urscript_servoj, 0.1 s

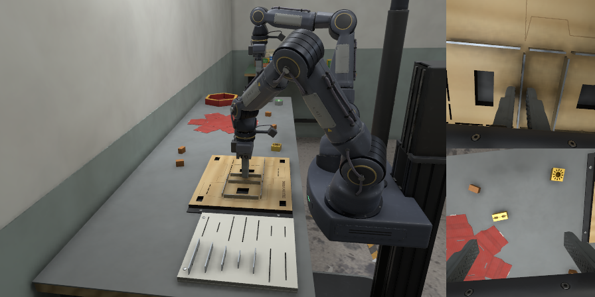R joints -14 1 -19 79 -20 97 -8, 373 -362 276, 0 0 -100, 0 100 0, 110. L joints -12 34 21 110 -36 55 56, 389 51 15, 0 0 -100, -1 100 0, 14. Torso joints 457. Base. Camera 282 1065 512, 16 -91 -37, -99 -17 -3
servoj([-0.2422, 0.0169, -0.3366, 1.3847, -0.3465, 1.6992, -0.1461]) # right
rq_move(0) # right
servoj([-0.2060, 0.5922, 0.3620, 1.9178, -0.6266, 0.9590, 0.9815]) # left
rq_move(223) # left
set_torso([0.457])
set_base([0.000, 0.000, 0.0000])

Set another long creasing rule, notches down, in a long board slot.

servoj([-0.2058, 0.5891, 0.3637, 1.9159, -0.6236, 0.9635, 0.9792]) # left
